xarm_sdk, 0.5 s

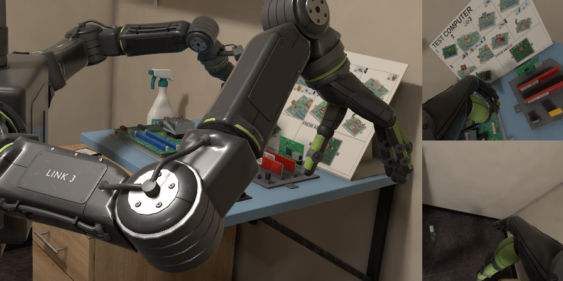R 538 -241 993, 0 0 -100, 100 0 0, 96, tips 15 -12 123, 21 106 124, 4 106 125, -13 107 122, -28 104 102. L 499 442 886, 0 -1 -100, -82 -57 0, 4, tips 15 -36 124, 24 -59 125, 6 -51 124, -10 -43 56, -22 -42 51. Base. Camera 232 -997 1253, 14 95 -28, 99 -13 7
right.set_servo_cartesian([538.3, -241.2, 993.5, -179.8, 0.0, 90.0])
right.set_gripper_position(850)
right.move_thumb(15.0, -12.0, 123.1)
right.move_index(21.1, 105.6, 124.2)
right.move_middle(4.0, 106.3, 125.3)
right.move_ring(-12.5, 106.7, 121.6)
right.move_little(-28.1, 104.4, 102.2)
left.set_servo_cartesian([499.2, 442.1, 886.0, 179.9, -0.5, -55.5])
left.set_gripper_position(38)
left.move_thumb(14.9, -36.2, 123.9)
left.move_index(23.7, -59.5, 125.4)
left.move_middle(5.9, -51.4, 124.3)
left.move_ring(-10.4, -42.5, 56.0)
left.move_little(-21.9, -41.6, 51.1)
base.move(0.0, 0.0, 0.0)

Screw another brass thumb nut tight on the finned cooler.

right.set_servo_cartesian([538.3, -241.0, 993.5, -179.9, 0.0, 90.0])
left.set_servo_cartesian([409.9, 502.3, 864.7, 179.7, 0.0, -36.6])
left.set_gripper_position(0)
left.move_thumb(15.2, -46.0, 120.9)
left.move_index(22.3, -52.5, 123.2)
left.move_middle(5.7, -47.9, 122.7)
left.move_ring(-10.6, -42.8, 55.6)
left.move_little(-21.5, -41.5, 51.1)
base.move(0.0, 0.1, 0.0)
